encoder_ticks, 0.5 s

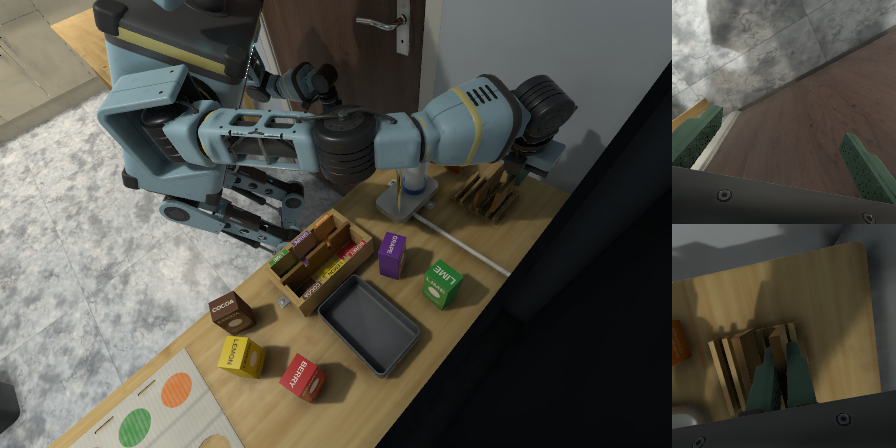R joints 122 25 -95 38 -80 76 -32, 732 -294 856, 17 15 -97, 69 -73 1, 7. L joints 23 28 -17 128 24 -108 32, 319 252 631, 0 0 -100, 0 100 0, 110. Torso joints 337. Base. Camera 412 -752 1399, -11 58 -81, 99 -3 -15
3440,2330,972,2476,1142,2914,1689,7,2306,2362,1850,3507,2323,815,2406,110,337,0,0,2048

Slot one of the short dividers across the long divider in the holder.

3580,2507,964,2778,1197,3025,1649,0,2306,2362,1850,3507,2323,815,2406,110,337,0,0,2048
